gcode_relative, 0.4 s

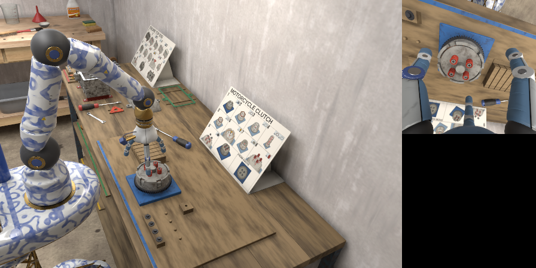R 398 -39 148, 1 0 -100, 37 93 0, 142, tips 0 -82 147, 70 41 147, -70 40 147. Base. Camera -36 -923 919, 51 66 -56, 82 -57 7

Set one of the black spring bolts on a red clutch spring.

G91 G1 X-5.2 Y-10.7 Z-0.2 A0.2 B0.5 C-2.0 S134.6
M100 (thumb) 0.0 11.5 0.0
M100 (index) -7.4 -4.2 0.2
M100 (middle) 7.5 -4.1 0.2
